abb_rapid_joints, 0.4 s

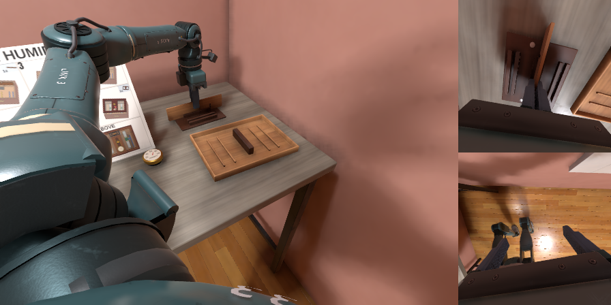R joints -5 121 36 124 -49 93 -133, 299 -280 233, 1 0 -100, 0 -100 0, 110. L joints 112 68 -124 58 -76 84 -28, 463 595 42, 0 0 -100, -25 -97 0, 3. Torso joints 266. Base. Head 45 42. Camera 88 59 400, 53 53 -67, 71 -71 0
T_ROB_R: MoveAbsJ [-5.1,121.2,35.5,124.0,-48.8,93.0,-133.1], vmax, fine, tool0;
T_ROB_R: g_MoveTo 110.0;
T_ROB_L: MoveAbsJ [112.0,67.9,-123.5,58.2,-76.2,83.6,-27.7], vmax, fine, tool0;
T_ROB_L: g_MoveTo 3.5;
Set_torso [265.8];
Set_base [0.0,0.0,0.0];
Set_head [45.0,42.0];

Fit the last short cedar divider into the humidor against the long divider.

T_ROB_R: MoveAbsJ [-5.1,121.1,35.5,124.0,-48.8,93.0,-133.1], vmax, fine, tool0;
T_ROB_L: MoveAbsJ [115.1,68.2,-122.7,58.8,-77.5,87.2,-27.2], vmax, fine, tool0;
T_ROB_L: g_MoveTo 0.5;
Set_base [-0.1,0.0,0.0];
